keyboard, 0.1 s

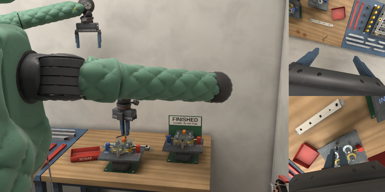R -108 572 1476, 0 100 1, 88 0 -47, 14. L -304 178 1759, 0 100 0, -98 0 19, 110. Base. Camera 718, -1 26 97, 100 3 0

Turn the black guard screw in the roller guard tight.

R> q12
